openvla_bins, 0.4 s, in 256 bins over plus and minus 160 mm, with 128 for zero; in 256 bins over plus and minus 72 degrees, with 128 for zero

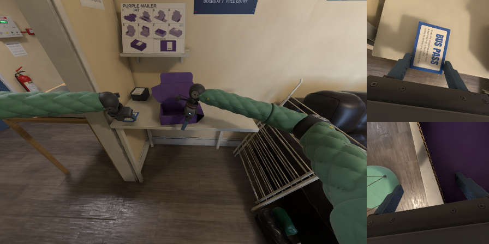R 1 -1 754, -34 73 59, 3 -62 78, 110. L -334 -21 744, 1 34 94, 100 3 -2, 69. Base. Camera 500, 0 -78 -62

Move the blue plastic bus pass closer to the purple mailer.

131 91 100 128 128 128 255 128 128 128 128 128 128 136 128 128 128
